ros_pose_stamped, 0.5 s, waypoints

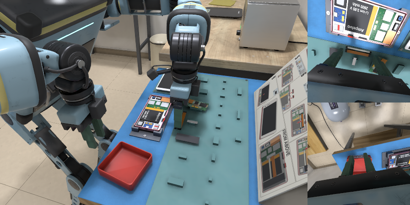R 376 -208 69, 9 2 -100, -15 99 0, 29. L 518 9 31, -1 0 -100, -15 99 0, 90. Base. Camera 689 -484 468, -37 70 -61, 89 45 -4
right_pose: {position: {x: 0.3763, y: -0.2084, z: 0.0692}, orientation: {x: -0.073, y: 0.996, z: 0.005, w: 0.045}}
right_gripper: {position: 0.0290}
left_pose: {position: {x: 0.5180, y: 0.0088, z: 0.0306}, orientation: {x: 0.077, y: -0.997, z: 0.000, w: 0.004}}
left_gripper: {position: 0.0904}
base: {forward: 0.0000, left: 0.0000, turn_left: 0.000}

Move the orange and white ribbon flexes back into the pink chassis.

right_pose: {position: {x: 0.3762, y: -0.2084, z: 0.0692}, orientation: {x: -0.073, y: 0.996, z: 0.005, w: 0.045}}
right_gripper: {position: 0.0295}
left_pose: {position: {x: 0.5170, y: 0.0068, z: 0.0126}, orientation: {x: 0.077, y: -0.997, z: 0.001, w: 0.002}}
